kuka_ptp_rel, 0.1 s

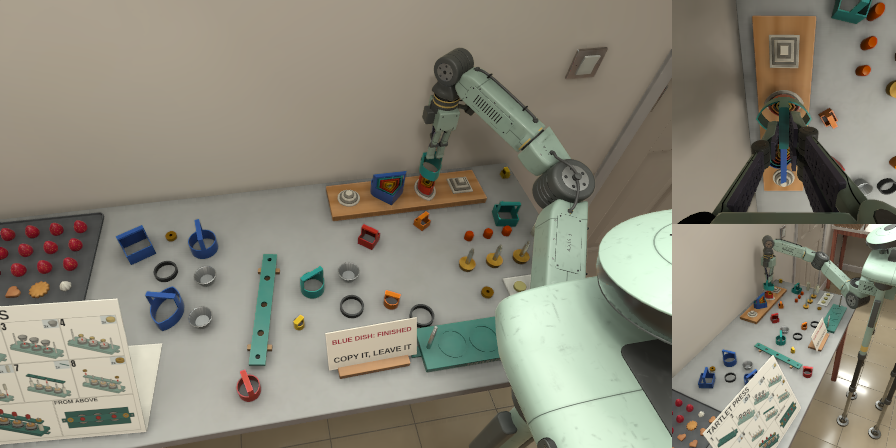R joints 32 108 -77 64 101 -109 -54, 827 21 174, 0 1 -100, -100 0 0, 12. Torso joints 618. Base. Camera -61 455 969, 64 -12 -76, -17 -99 1

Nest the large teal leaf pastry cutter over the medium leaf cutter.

PTP_REL {A1 0.40, A2 -0.75, A3 -0.06, A4 1.06, A5 -0.34, A6 0.52, A7 0.45}
GRIP(9.9)
